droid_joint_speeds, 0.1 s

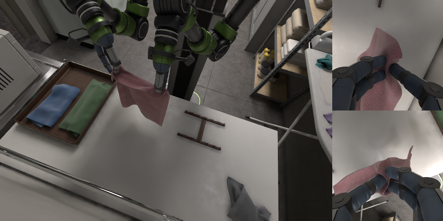R joints 11 21 122 55 -106 143, 545 -188 1220, 14 23 -96, -48 -83 -27, 0, tips 0 -11 145, 12 5 147, -12 5 146. L joints -36 24 114 -34 -97 -151, 547 -28 1203, 17 2 -99, 97 16 17, 2, tips 0 10 146, 12 -10 147, -12 -8 147. Torso joints 764. Base. Camera 859 59 1628, -48 -8 -87, -32 94 9

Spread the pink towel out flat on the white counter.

[0.00, 0.00, 0.00, 0.00, 0.00, 0.00, 1.00, 0.000, 0.000, 0.000, 0.000, 0.000, 0.000, 0.000, 0.000, 0.000, 0.00, 0.00, 0.00, 0.00, 0.00, 0.00, 1.00, 0.000, 0.000, 0.000, 0.000, 0.000, 0.000, 0.000, 0.000, 0.000, 0.000, 0.000, 0.000, 0.00]
